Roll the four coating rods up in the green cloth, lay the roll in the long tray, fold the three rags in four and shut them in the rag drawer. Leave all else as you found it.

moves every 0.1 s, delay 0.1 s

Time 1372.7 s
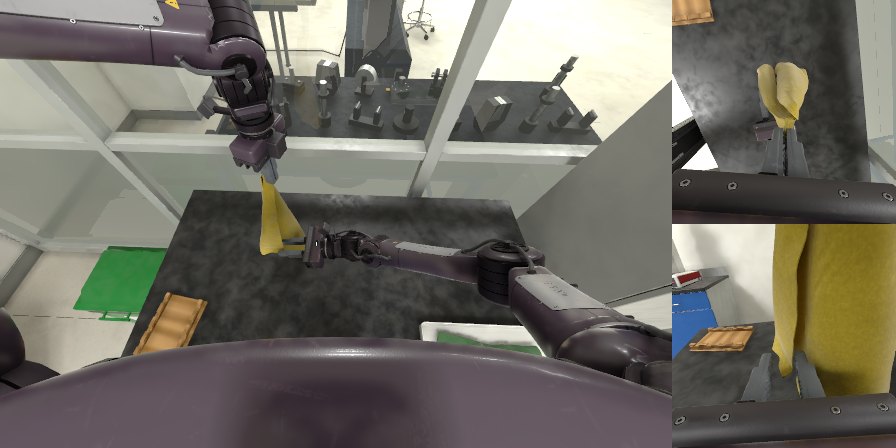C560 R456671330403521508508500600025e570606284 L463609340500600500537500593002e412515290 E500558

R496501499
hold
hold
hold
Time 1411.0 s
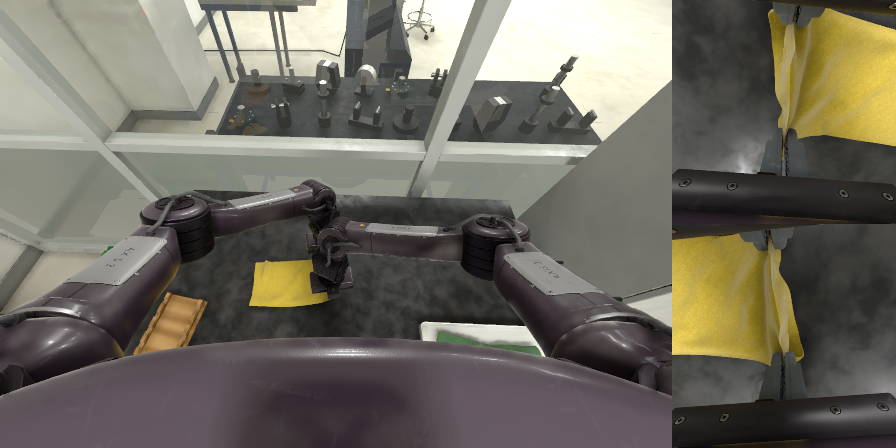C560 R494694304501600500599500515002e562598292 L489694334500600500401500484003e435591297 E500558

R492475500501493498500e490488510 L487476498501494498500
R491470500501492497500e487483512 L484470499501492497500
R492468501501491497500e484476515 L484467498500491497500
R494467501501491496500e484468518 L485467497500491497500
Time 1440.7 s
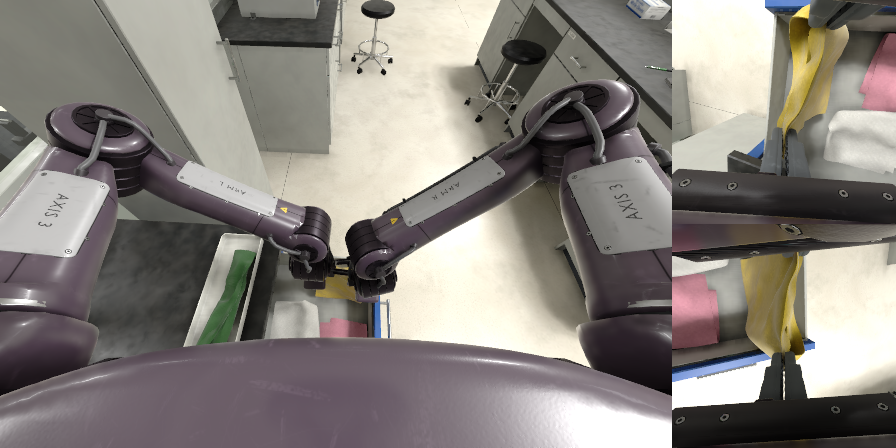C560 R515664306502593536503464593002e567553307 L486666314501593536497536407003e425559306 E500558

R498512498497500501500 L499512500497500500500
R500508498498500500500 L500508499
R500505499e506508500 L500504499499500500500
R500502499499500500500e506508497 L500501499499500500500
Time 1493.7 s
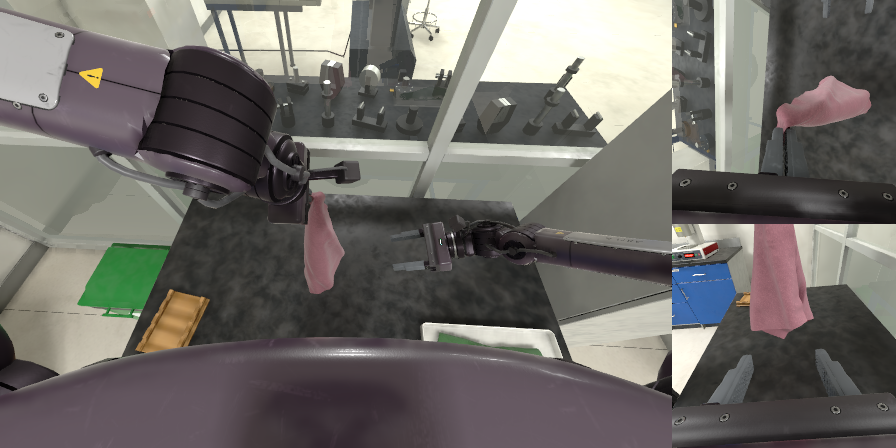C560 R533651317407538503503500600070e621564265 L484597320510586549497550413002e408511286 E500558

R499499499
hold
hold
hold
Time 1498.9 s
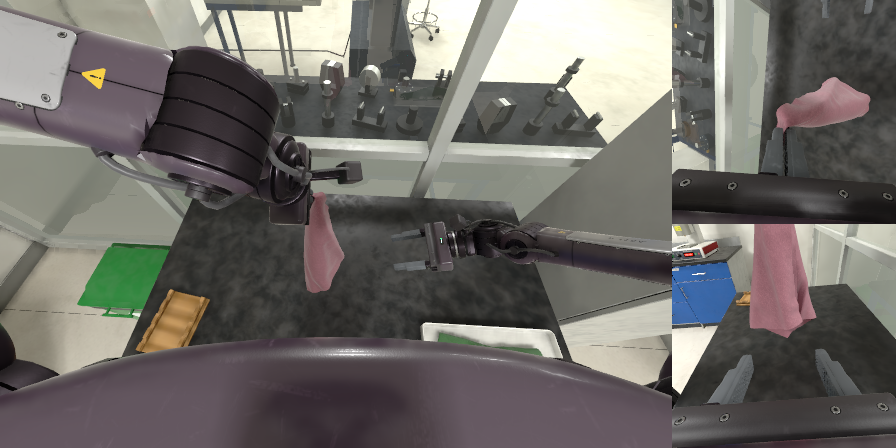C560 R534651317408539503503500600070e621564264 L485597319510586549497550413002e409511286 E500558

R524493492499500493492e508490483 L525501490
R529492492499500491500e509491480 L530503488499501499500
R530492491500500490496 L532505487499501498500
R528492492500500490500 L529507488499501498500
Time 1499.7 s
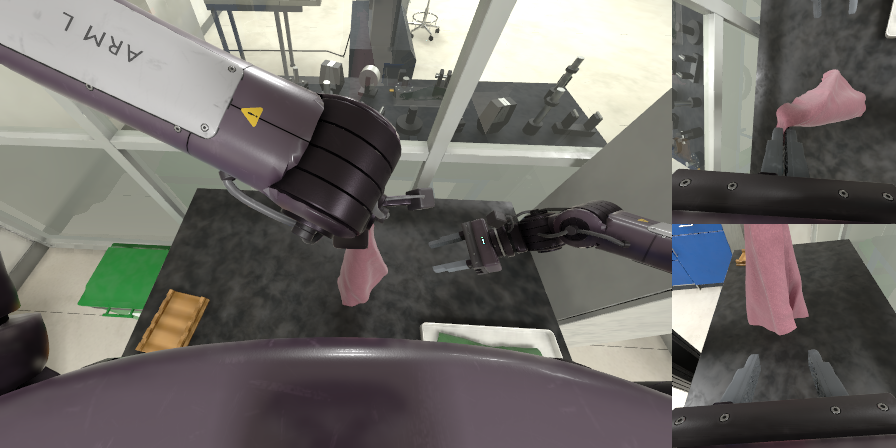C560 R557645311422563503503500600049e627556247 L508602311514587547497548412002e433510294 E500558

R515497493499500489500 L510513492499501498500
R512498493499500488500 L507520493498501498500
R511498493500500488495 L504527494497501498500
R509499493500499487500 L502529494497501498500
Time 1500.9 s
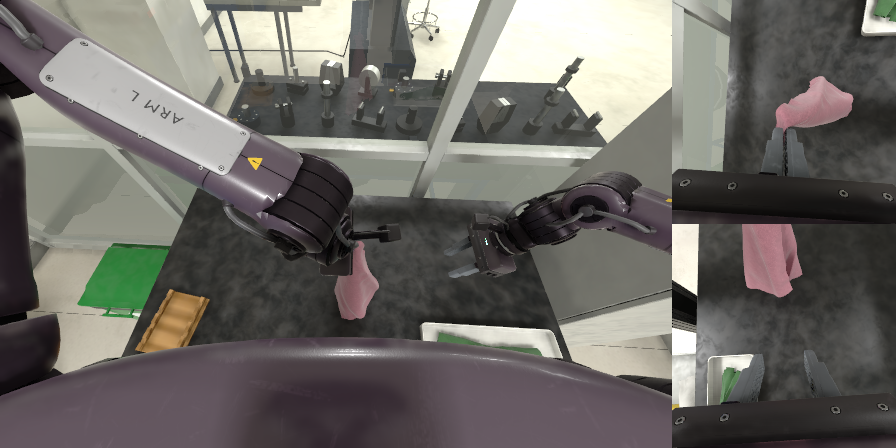C560 R564645306457590502503500600045e627554244 L502622307521591537498538408002e429521300 E500558

R489502499500500493500 L463502500498501500500e456504487
R489502499500500494500 L466503499497500500500e460504485
R490502499500500494500 L470504498497500499500e462507484
R490504499499500494500 L474507498498500499500
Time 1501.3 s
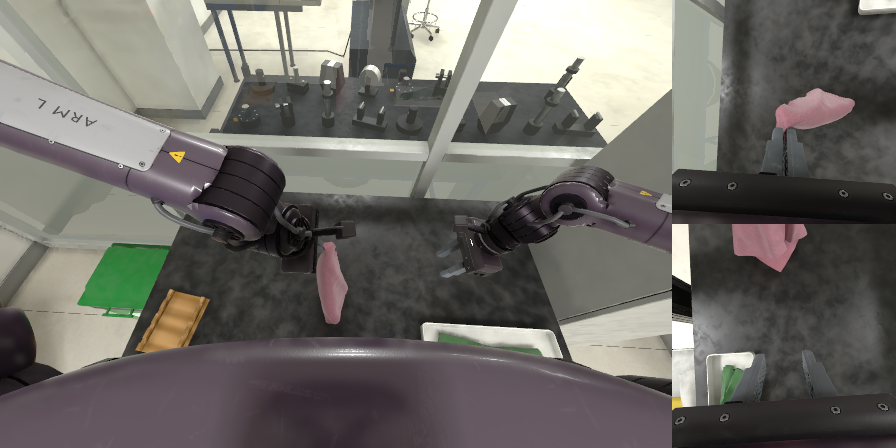C560 R560647306468595501503500600041e626553252 L485624307522592533497534406002e405524292 E500558

R488505499499500494500 L477511499498500499500
R487506500500500494497 L478516500497500499500
R486506500500500495500 L479519500497500499500e473523488
R485507500500500495500 L480521499497500499500e472532487
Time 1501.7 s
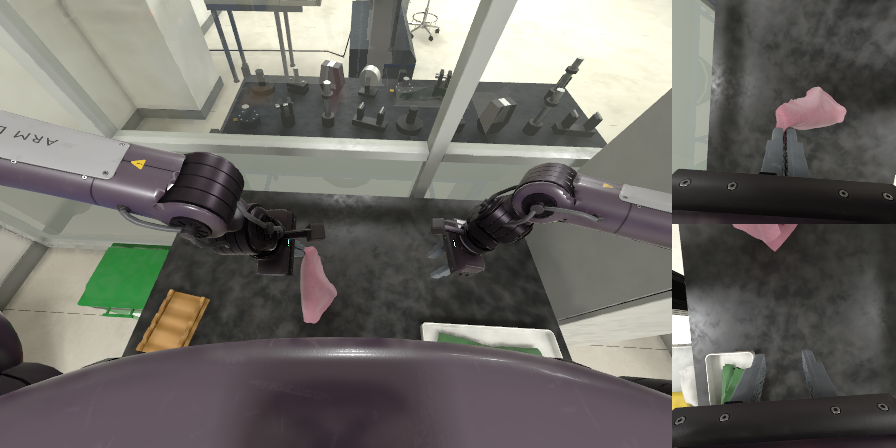C560 R555649307475597501503500600041e624553260 L477630307523593530497531405002e396529288 E500558

R485508500500500494496 L480523498497501499500e473532484
R485509499500500494500 L481524499498501499500e478531484
R484509499500500495500 L481524499498500499500e481527484
R485508500500500496500 L482522499497500499500e484522484
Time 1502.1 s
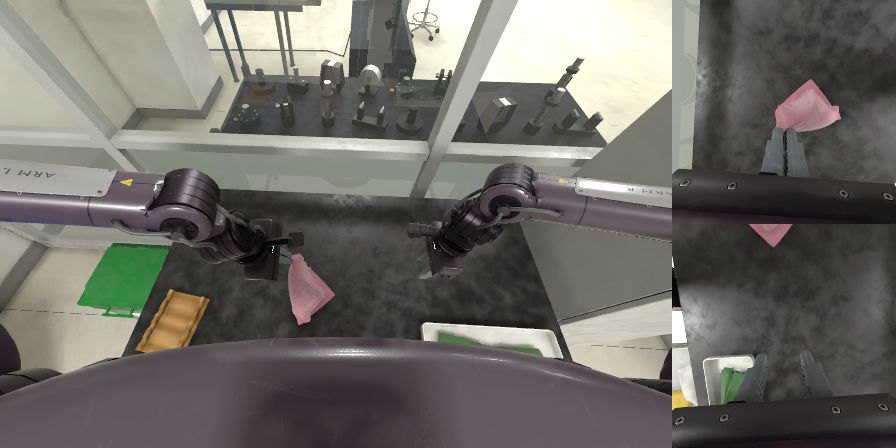C560 R549653307484599500503500600037e619553271 L469640307525593526497527404002e385542281 E500558

R485508501500500496500 L482521499e486519484
R485509500500500496500 L483521499498500500500e489517486
R485508500500500497500 L482521499497500500500e492511489
R485508500500500497500 L483521500497500499500e493511488
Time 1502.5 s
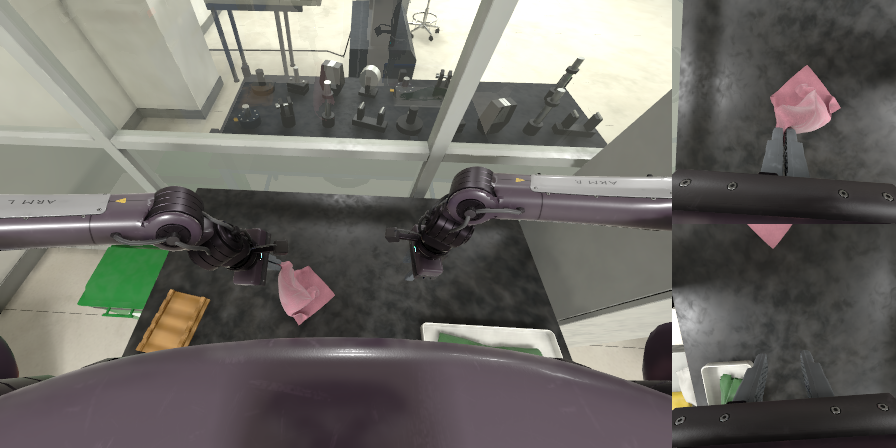C560 R542657307490599500503500600037e612555281 L461650307525594522497523403002e378551274 E500558

R484509500500500497497 L484522500497500499500e492515488
R483509501500500497500 L483522499497500500500e495511492
R483509501500500497500 L483522499498500500500
R483509500500500498500 L484522500498500500500
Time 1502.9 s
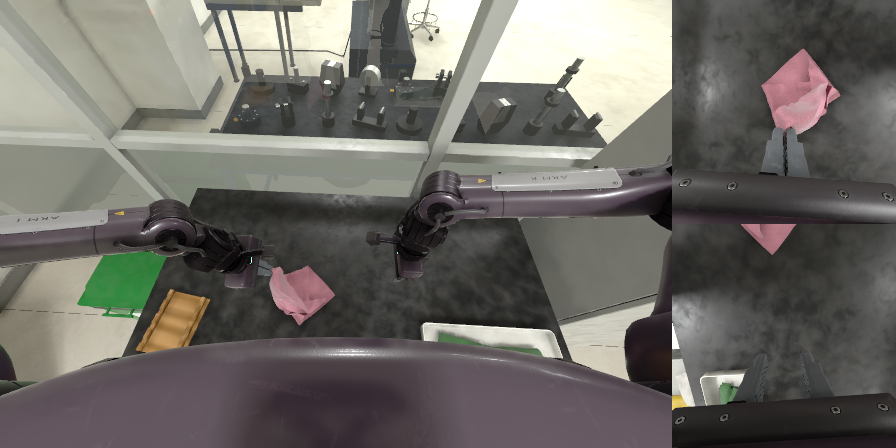C560 R535662308495600500503500600037e603557290 L453660307526595518497519402002e375557268 E500558

R484509500500500498500 L485522500497500500500
R484509500 L485522499497500500500e499509498
R483510501500500499500 L485522499497500500500e500511498
R482510500500500499500 L484522500497500500500
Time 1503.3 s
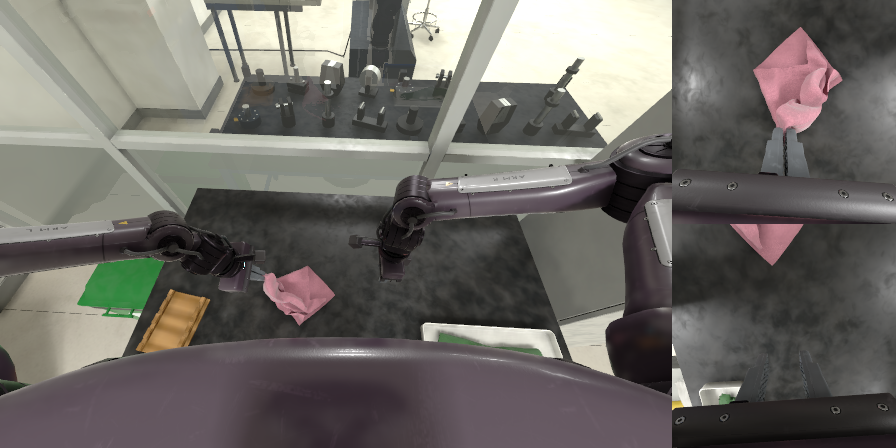C560 R527666309497600499503501600034e594561296 L446671307526596513497515401002e375560267 E500558

R482510500501500499500 L485522499497500500500
R484509501501500499500 L487521499497500500500
R487508500500500499500 L489517500498500500500
R492505500 L493511499
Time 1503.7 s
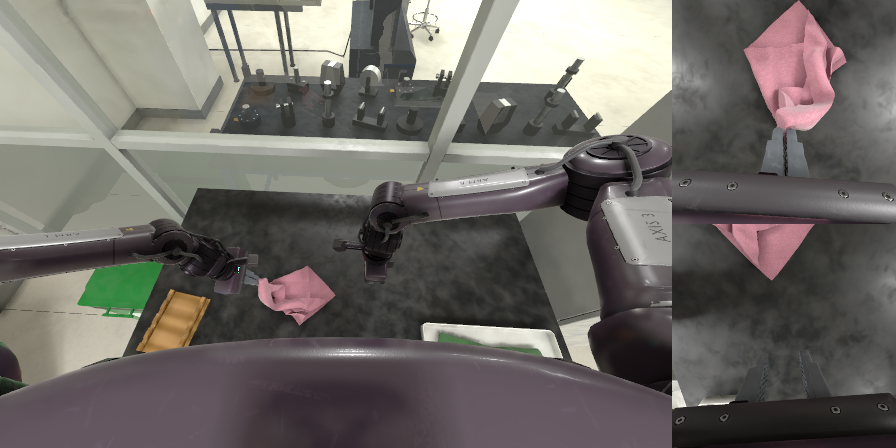C560 R520671309500600500503500600034e585565300 L440681308527596509497510401002e376564267 E500558

R496503499 L497506499499500500500
R499501499 L499503498
hold
hold
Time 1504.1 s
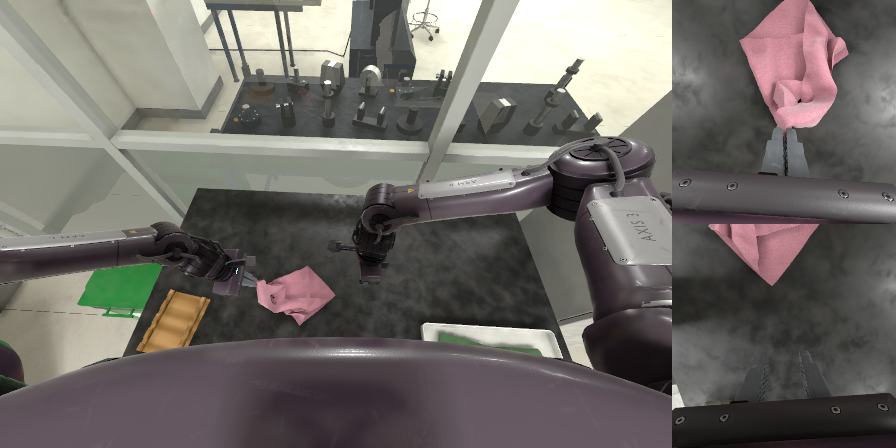C560 R518672310500600500504500600034e582567302 L438684308527596508497509400002e376565268 E500558

hold
R500499499
hold
R502499499 L502498500
L503498500
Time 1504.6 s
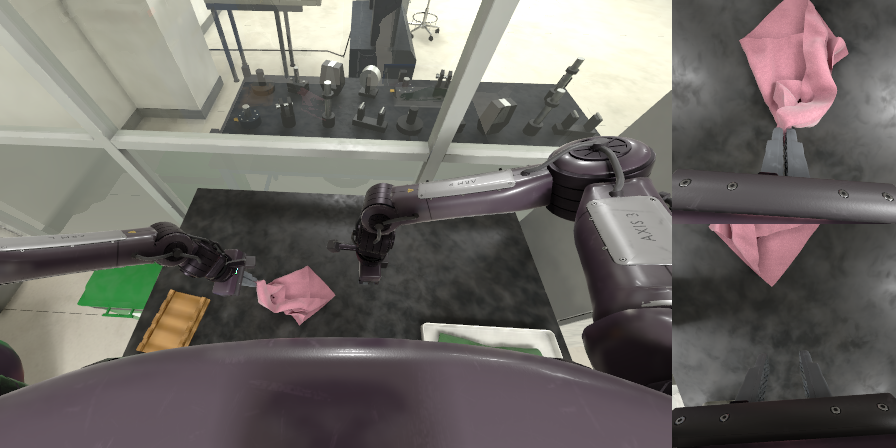C560 R518672310500600500503500600034e582566302 L438684308527596508497509400002e376565268 E500558

hold
hold
hold
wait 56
R499502498
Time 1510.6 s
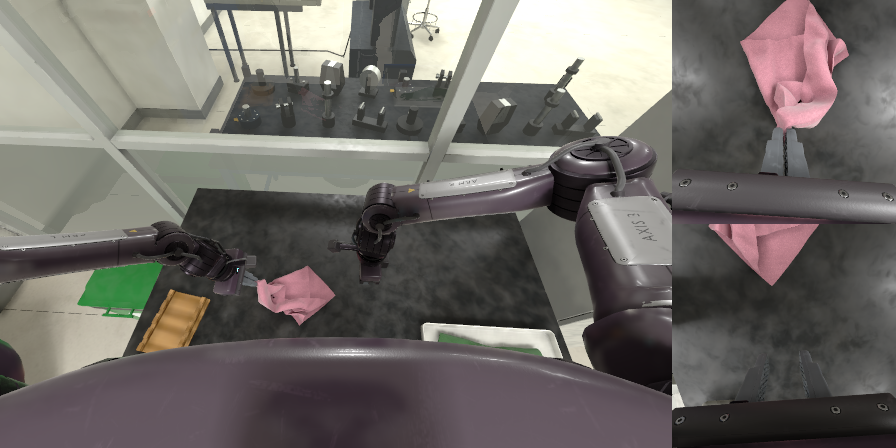C560 R518672310500600500503500600034e582566302 L438683308527596508497509400002e376565268 E500558

R496504496500500501504
R492508494500500502500
R489512493500500503508
R486515492500500504500
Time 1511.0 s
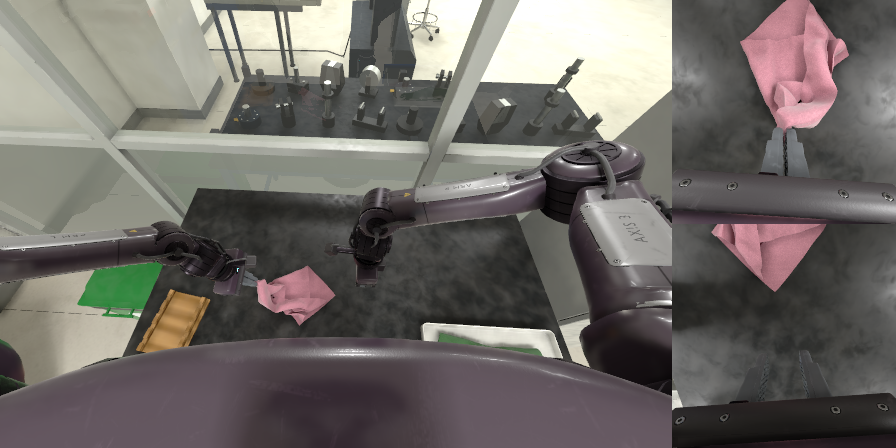C560 R515675308498600499503501600034e581568302 L438683308527596508497509400002e376565268 E500558

R483517491501500505510
R483518490501500505500
R484517491501500504503
R485515491500500504500
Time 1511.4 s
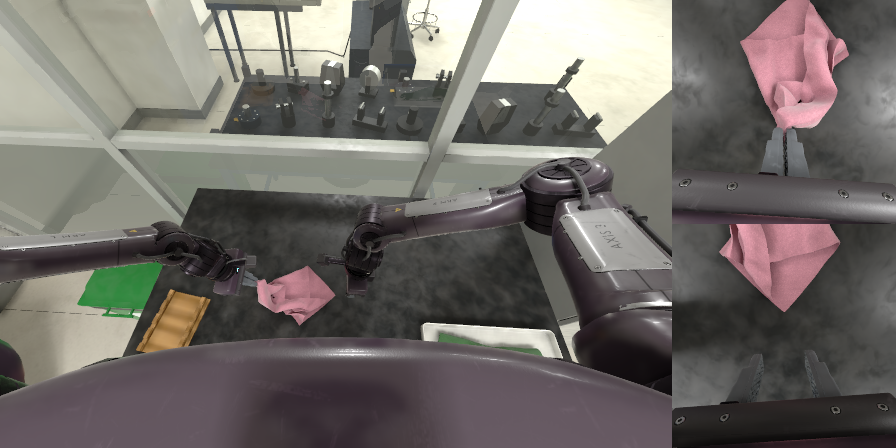C560 R506684304491600500503500600049e577576301 L438683308527596508497509400002e376565268 E500558

R487513492500500504500
R491509495
R495505497500500502500
R498502498
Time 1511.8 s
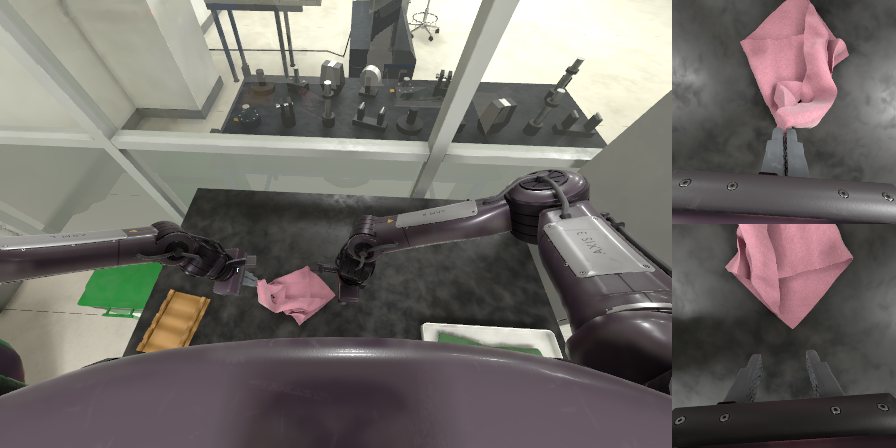C560 R502688302487599500503501600049e575580300 L438683308527596508497509400002e377565268 E500558

hold
hold
hold
hold
R501499499
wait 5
R498500498
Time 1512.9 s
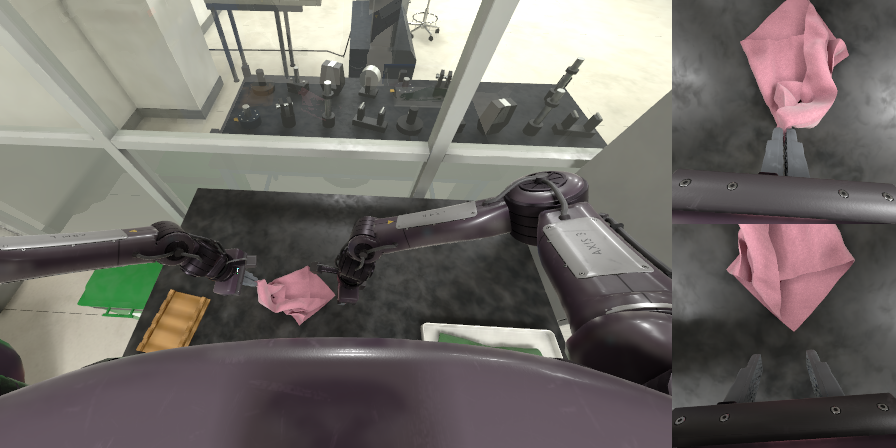C560 R501689302486599500503501600049e575580300 L438683308527596508497509400002e377565268 E500558

R495502498501500499500
R490506497501500498500
R485509497500500497500e475506504
R483511497500500497500
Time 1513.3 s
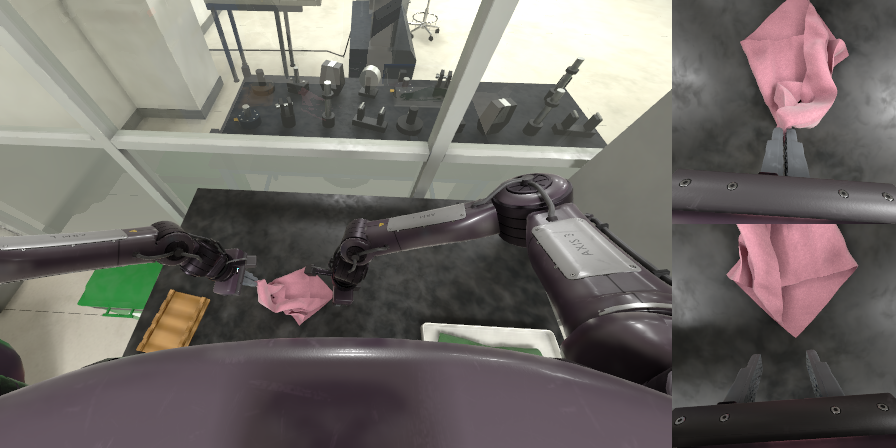C560 R497691301489599500504500600049e568582301 L438683308527596508497509400002e376565268 E500558

R483513497500500496497
R485516496500500496500
R487517497500500497500
R491518499500500497500
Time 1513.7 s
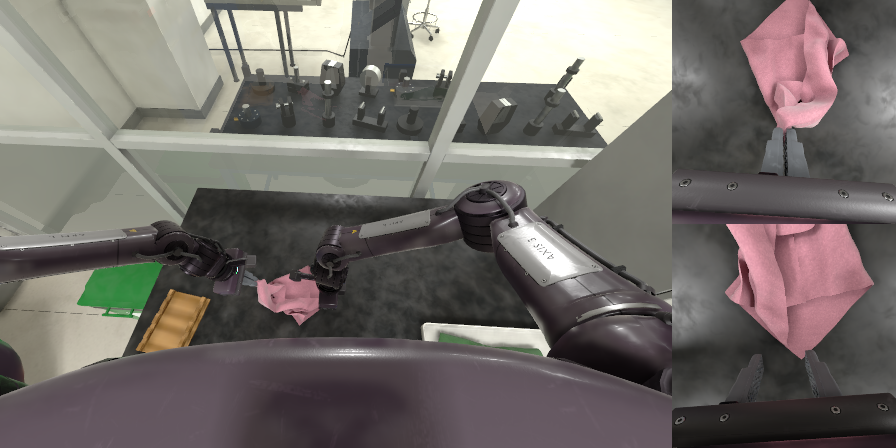C560 R491697300494600500503500600046e559586300 L438683308527596508497509400002e377565268 E500558

R493519499500500497500
R494518499500500497500
R496516499
R498512499501500499500
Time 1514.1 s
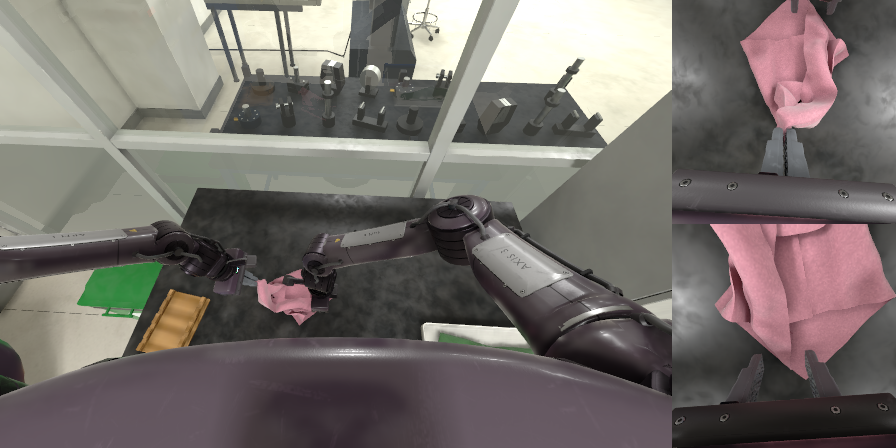C560 R487706300499600499503501600046e548592297 L438683308527596508497509400002e377565268 E500558

R500507500501500499489
R501503499
R502500500500500500477
hold
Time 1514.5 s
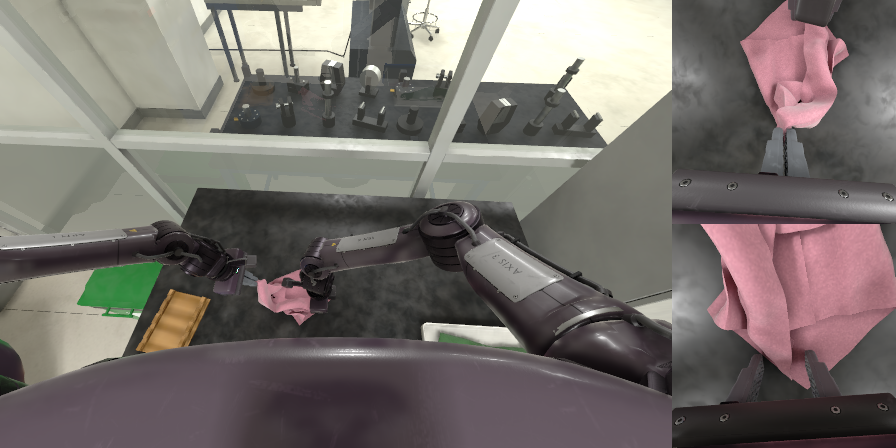C560 R486709300500600500503500600045e546594296 L438683308527596508497509400002e377565268 E500558

R501499500500500500473
R501499500
R501499500500500500495
R501499500500500500494
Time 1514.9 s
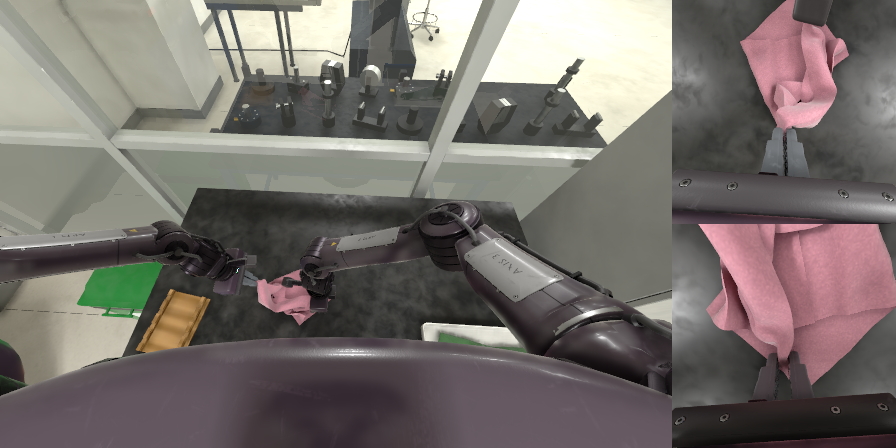C560 R486708301500600500503500600004e546593296 L438683308527596508497509400002e377565268 E500558

hold
R500500500
hold
R501499499
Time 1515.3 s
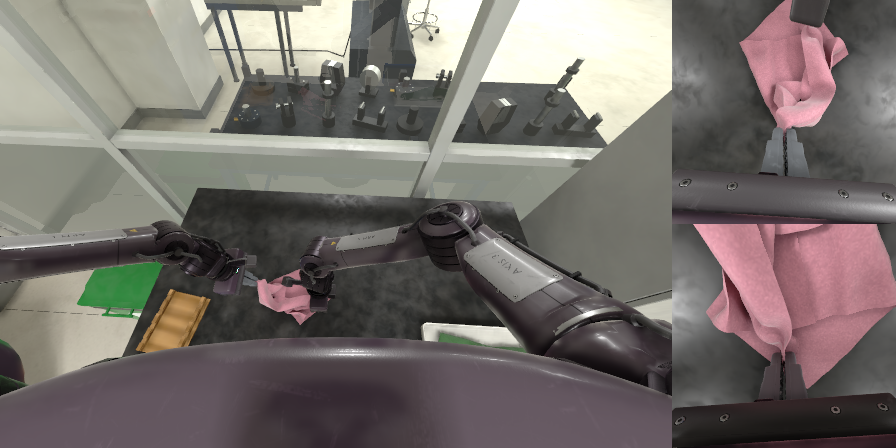C560 R486709301500600500503500600003e546593296 L438683308527596508497509400002e377565268 E500558

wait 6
R502500499
hold
hold
hold
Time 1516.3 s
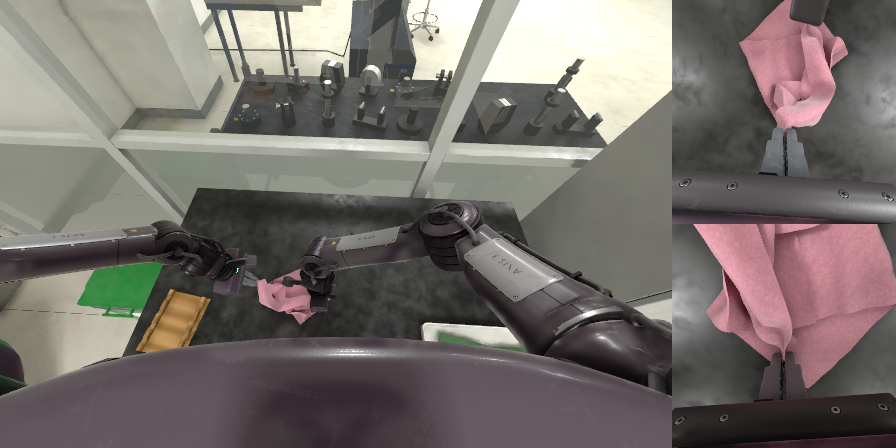C560 R487709301500600500503500600003e546593296 L438683308527596508497509400002e377565268 E500558

R502496499 L501499499500500501500
R503491499 L501498499
R505484500e505489507 L501495499500500502500
R507479500 L500493498500499503500
R509473501 L500491498500499503500
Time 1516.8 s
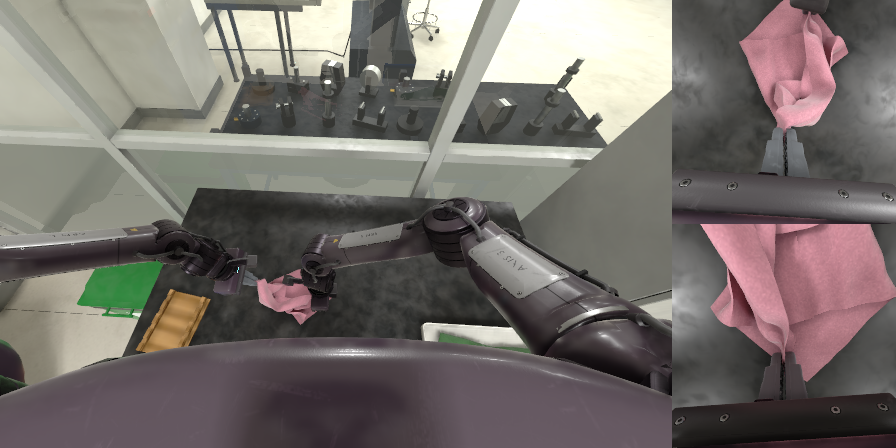C560 R488705301500600500503500600003e548591298 L438682308525596508497509400002e377565268 E500558

R511470501 L501490498500500503500
R511469502501499500500 L501489499500500503500
R511470503502498500500 L501488500500498504500
R512470504503498500500 L502486499501497504500
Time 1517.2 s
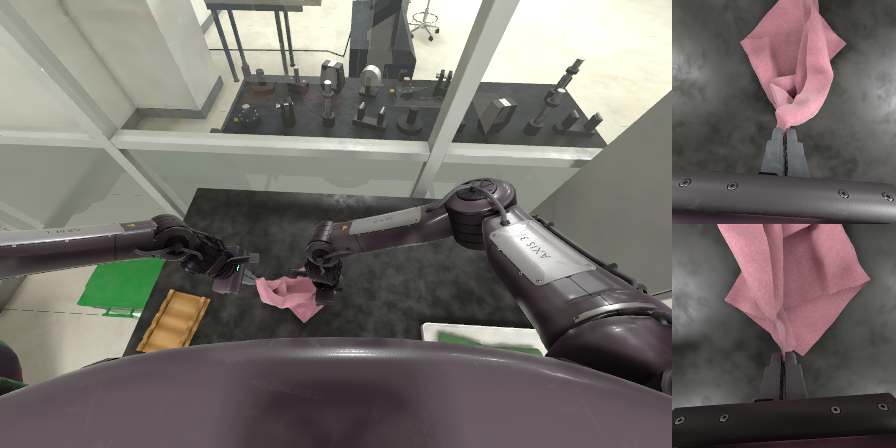C560 R492692302500600501503499600003e556584301 L438678308521597508497509400002e376563268 E500558

R512470505503498500500e513480507 L503485500501498504500e501493504
R513470507504498500500e513479507 L503484499501498504500e503493504
R513471508504498500500e514480505 L504483500501497503500e502494504
R513471508503498500500 L505482500501497503500
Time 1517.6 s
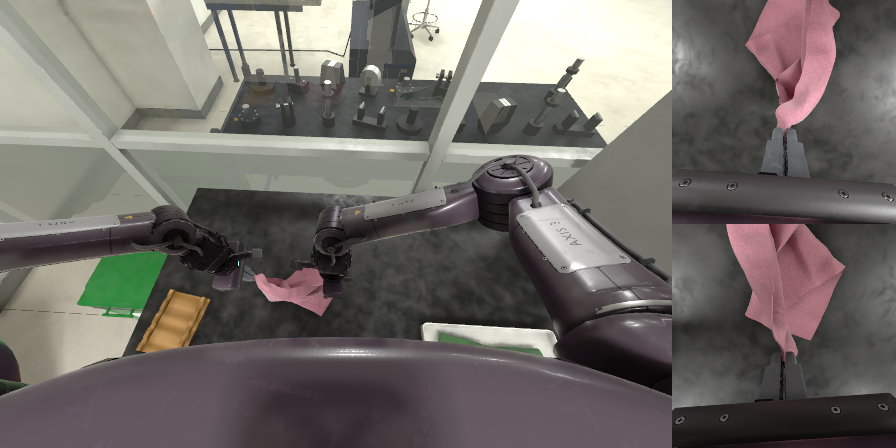C560 R497679305499600506500494600003e563575304 L439672308515598510500511401002e376560268 E500558

R513470509503498500500 L506482500501497504500
R513470510504498500500 L506481500502497504500
R512472510504497500500 L506480499502498504500
R510472510504496500500 L506479499502496504500
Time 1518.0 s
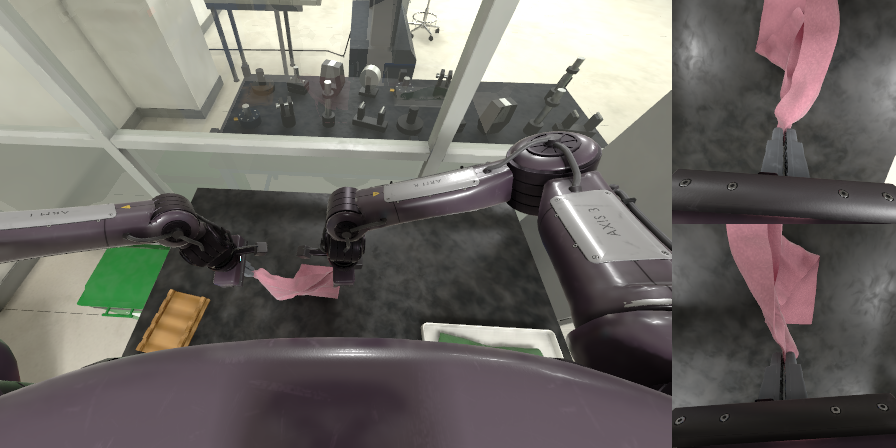C560 R502666309499599511497489599003e570567305 L441664308509599513504513401002e377558270 E500558

R510472511503495500500 L506479499502494503500
R509472512503493500500 L507477500502493503500
R509472513503492500500 L508476499502492503500
R509473515504492501500e514479496 L509475498503491503500
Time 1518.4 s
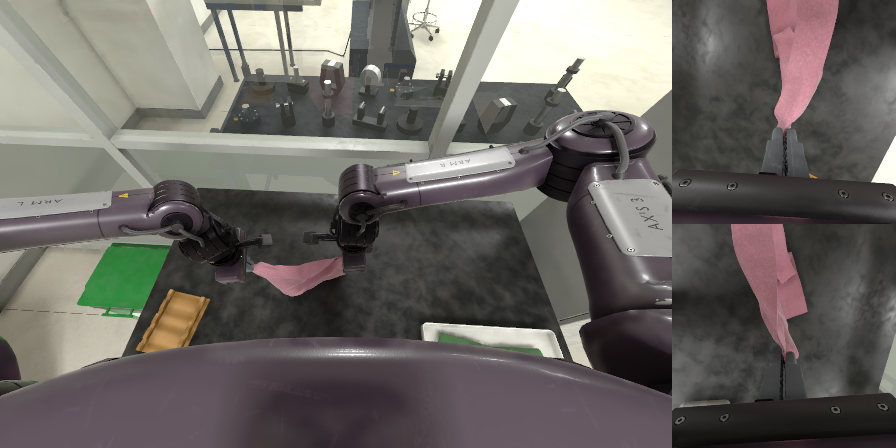C560 R506653315498599516488484598003e576559305 L443654309503599517511517402002e378555272 E500558

R508473516504492501500 L509474498503491503500
R508473517503492500500 L510472498503491503500
R508474518503492500500 L510472497503491503500e516480519
R506476517503492501500 L509473497502492502500e518473518
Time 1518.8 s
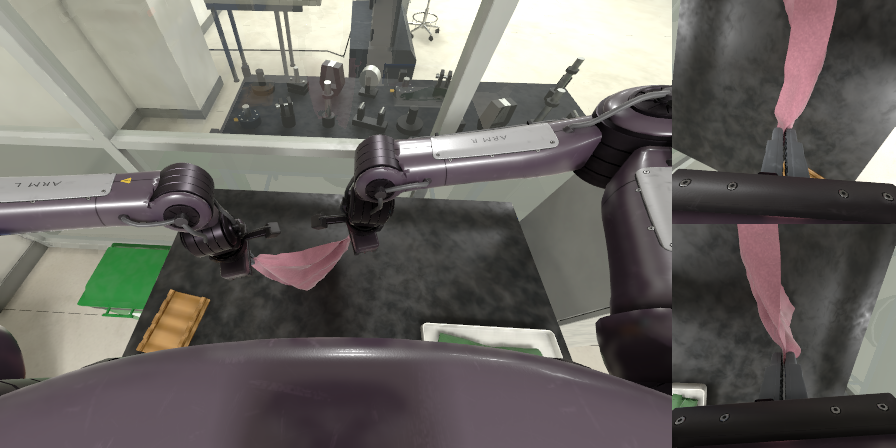C560 R509642322495598521476478595003e582551303 L447643308496598521524522405002e382551278 E500558

R505480514503494501500 L508477497502493502500e516474514
R504486510502496500500 L506484497502495502500e514481511
R502491505501497500500 L504490498e509487506
R501495502 L501495499500499500500
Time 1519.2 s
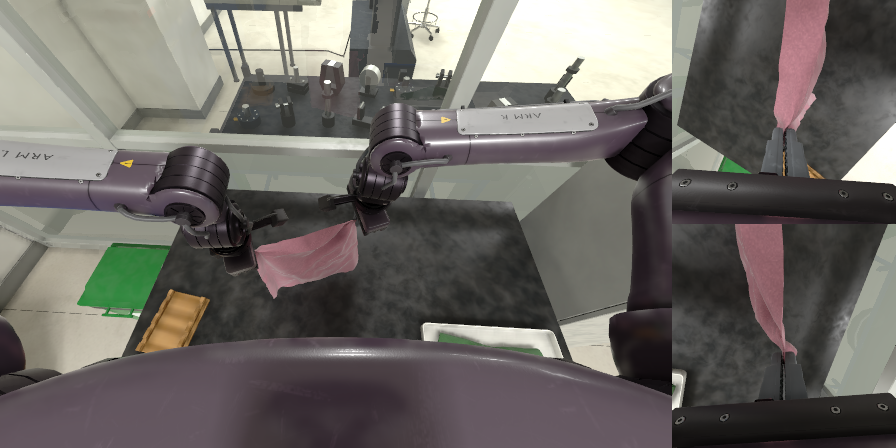C560 R511633329492597524468475591003e586546300 L450633308491597524532526409002e388540284 E500558

hold
hold
hold
hold
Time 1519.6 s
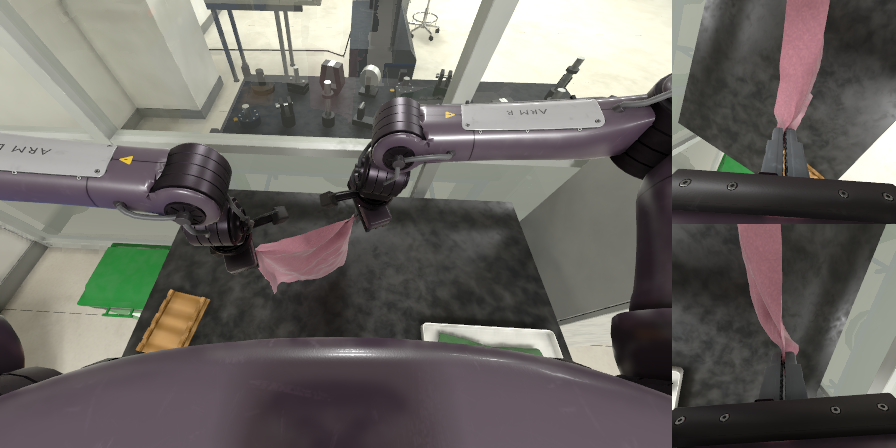C560 R511632330491597524467474591003e587545300 L450632308491597524533526409002e389539285 E500558

hold
hold
hold
hold
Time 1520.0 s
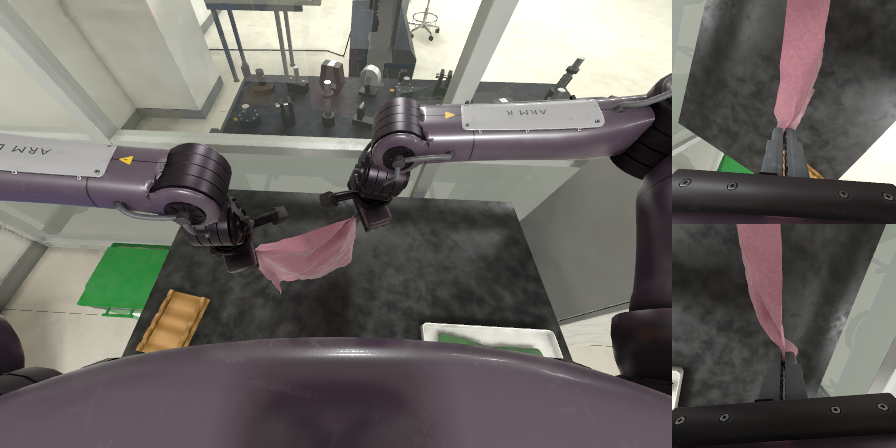C560 R511632330491597524467474591003e587545300 L450632308491597524533526409002e389539285 E500558

hold
hold
hold
hold
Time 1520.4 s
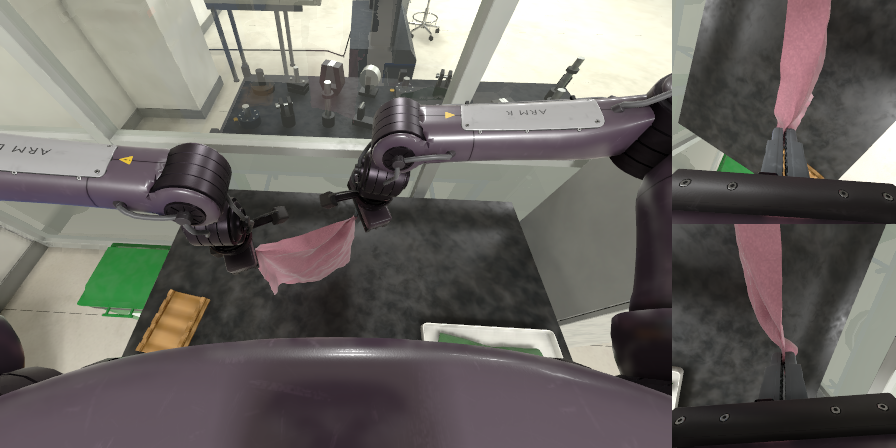C560 R511632330491597524467474591003e587545300 L450632308491597524533526409002e389539285 E500558

hold
hold
hold
hold
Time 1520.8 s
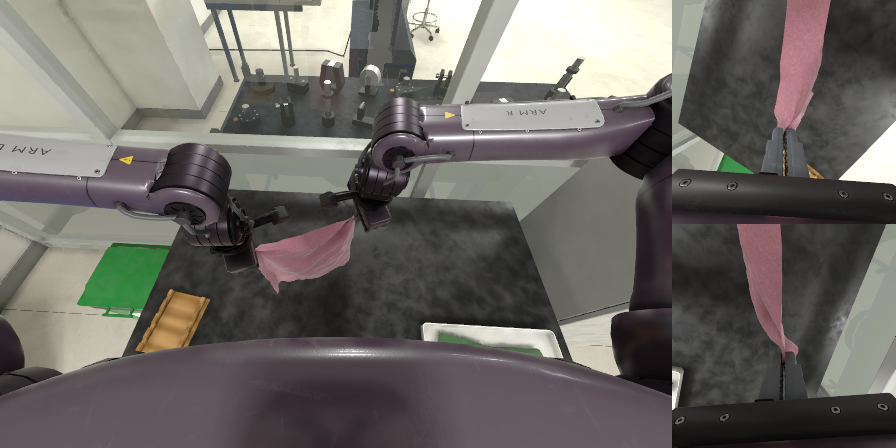C560 R511632330491597524467474591003e587545300 L450632308491597524533526409002e389539285 E500558

hold
hold
hold
hold
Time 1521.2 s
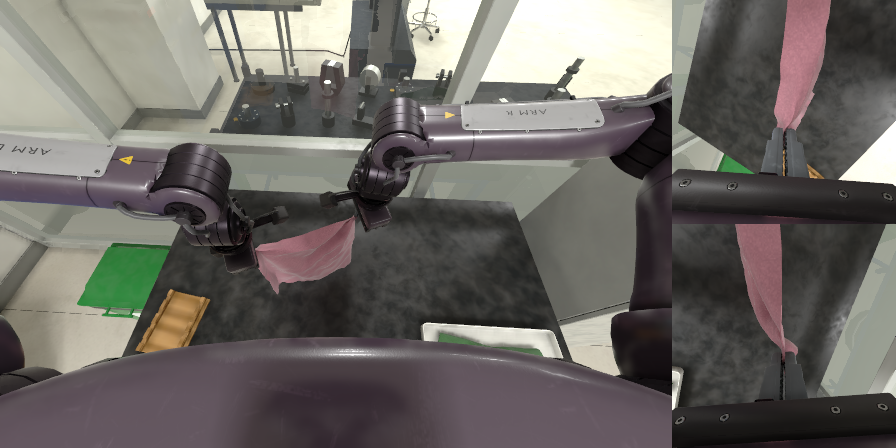C560 R511632330491597524467474591003e587545300 L450632308491597524533526409002e389539285 E500558

hold
hold
hold
hold
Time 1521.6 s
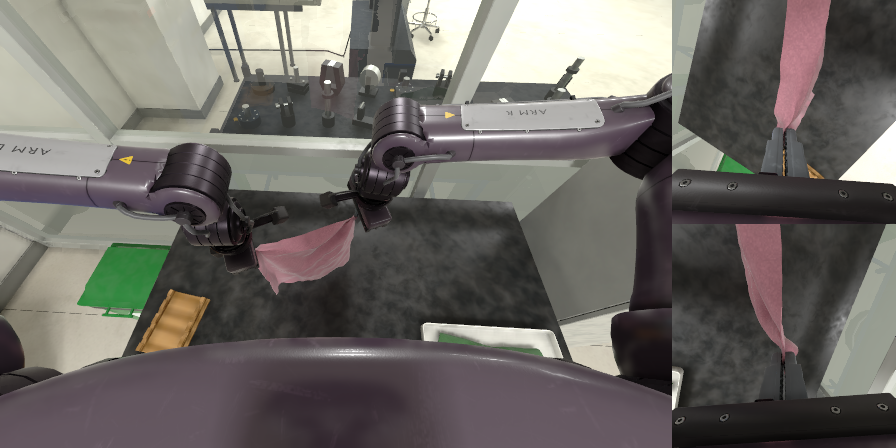C560 R511632330491597524467474591003e587545300 L450632308491597524533526409002e389539285 E500558

hold
hold
hold
hold
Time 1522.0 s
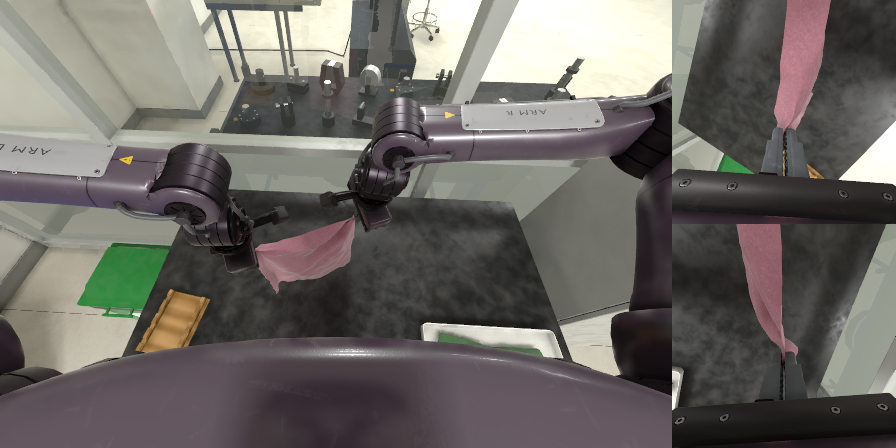C560 R511632330491597524467474591003e587545300 L450632308491597524533526409002e389539285 E500558

hold
hold
hold
hold
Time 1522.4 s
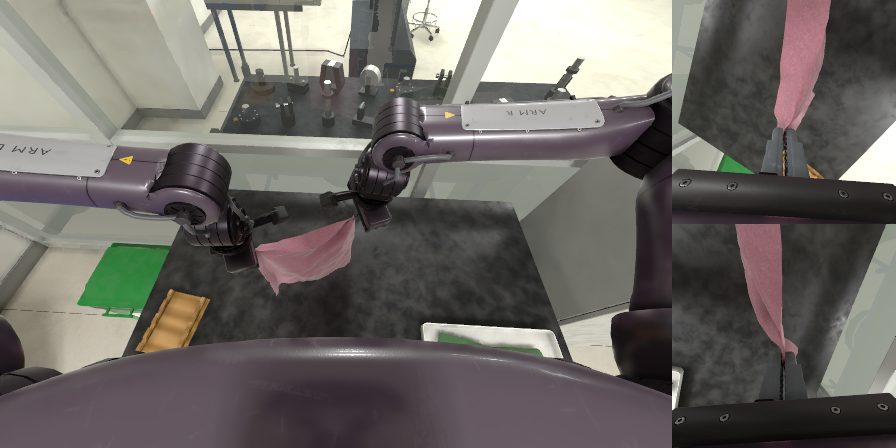C560 R511632330491597524467474591003e587545300 L450632308491597524533526409002e389539285 E500558

hold
hold
hold
hold
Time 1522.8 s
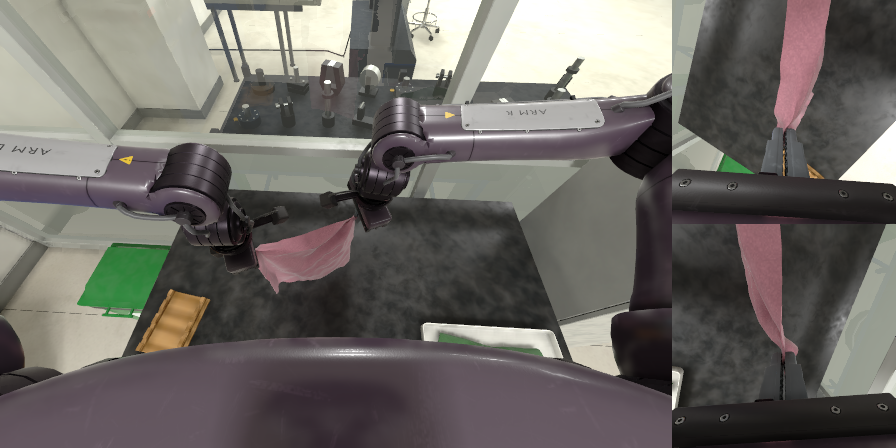C560 R511632330491597524467474591003e587545300 L450632308491597524533526409002e389539285 E500558

hold
hold
hold
R499499501501499500500 L500499499500499500500
R497499503501498501500 L499498499501498500500e504495501
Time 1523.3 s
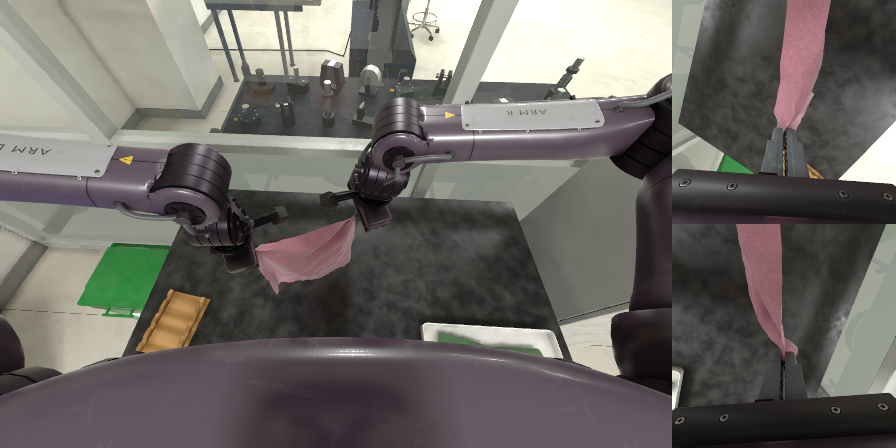C560 R511632330491597524467474591003e587545300 L450632308491597524533526409002e389539285 E500558

R495499506501497501500 L497498500501497501500e503490501
R493498510501496501500 L496498501501496501500e504491501
R491498513501495501500 L495498502502495501500e502492500
R489498515502494501500 L494498502502494501500e502492500
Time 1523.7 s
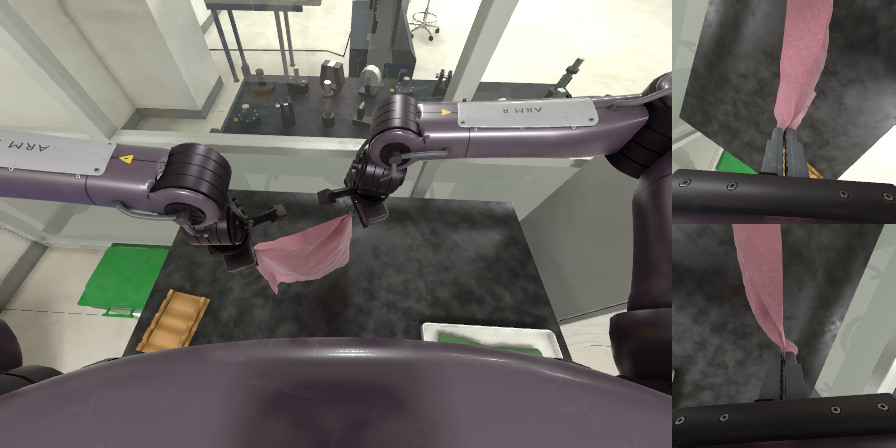C560 R508631334489596525462472588003e585545301 L448632308488596525538528412002e390535285 E500558

R489497515502494501500 L494497502502494501500e502492500
R489497515502494501500 L493497501502494501500e501493499
R489497515502494501500 L494497501501494501500e501497500
R489497514502494501500 L494497501501494501500e500498500
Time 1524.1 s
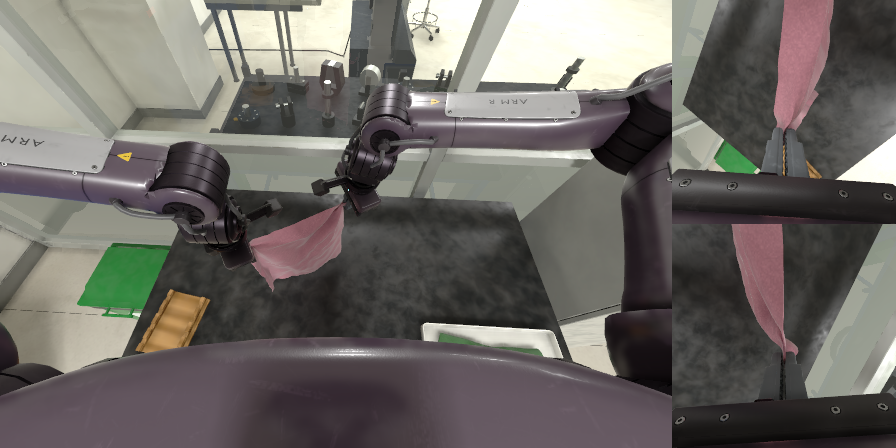C560 R504631340486595526455470584003e582545302 L446631309485595527544530416002e391532284 E500558

R490497514502494501500 L494497502502494501500
R490498515502494501500 L493497502502494501500
R490498514502495501500 L494498501502495501500
R492498511502496501500 L496498501502495501500
